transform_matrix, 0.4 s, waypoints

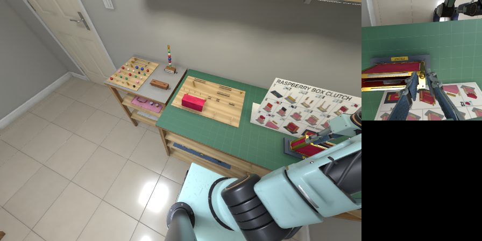R 455 -349 158, 0 0 -100, -21 98 0, 22. Base. Camera -18 162 720, 48 21 -85, 40 -91 0
matrix: -0.977 -0.213 0.001 0.455 -0.213 0.977 -0.002 -0.349 -0.001 -0.002 -1.000 0.158; gripper: 0.022
base: 0.000 0.000 0.000

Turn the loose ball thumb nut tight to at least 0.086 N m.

matrix: -0.400 -0.917 0.002 0.454 -0.917 0.400 -0.001 -0.349 0.001 -0.002 -1.000 0.158
